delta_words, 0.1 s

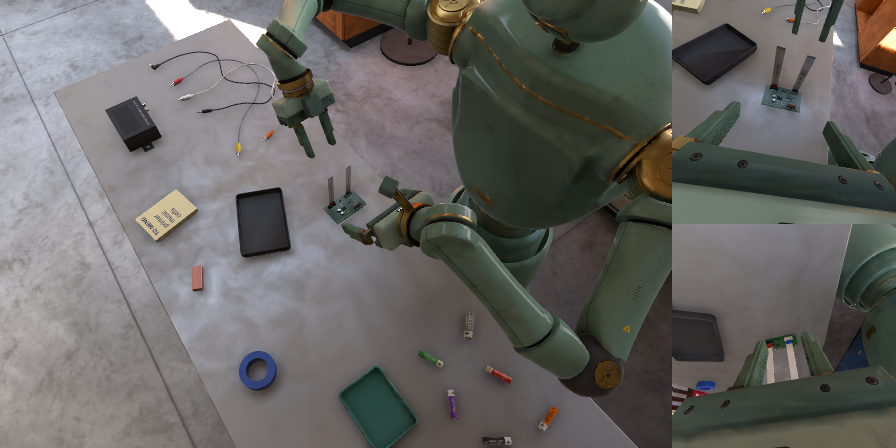R -48 681 600, 29 88 -37, 79 -1 62, 45. L 54 680 435, -47 64 60, 78 -1 62, 110. Camera 1614, -2 86 51, 100 2 0

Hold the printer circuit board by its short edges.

done
